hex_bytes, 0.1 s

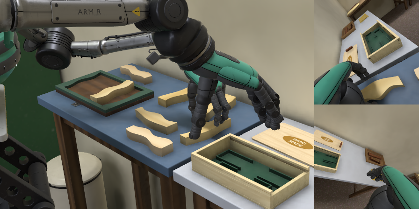R 84 369 719, 0 100 0, 96 0 28, 96, tips 15 -12 123, 21 106 124, 4 106 125, -13 107 122, -28 104 102. L 79 588 1195, 1 100 -1, -72 2 69, 61, tips 15 -8 124, 23 -84 125, 6 -85 125, -10 -40 66, -22 -39 59. Base. Camera 638, -3 41 91, 100 8 0

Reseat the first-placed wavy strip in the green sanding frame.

80080080080080080000080080080080080080080080080080080080080080080080580381080080080067E7FF7C57FF80082880080182E803800800800800800800800800800
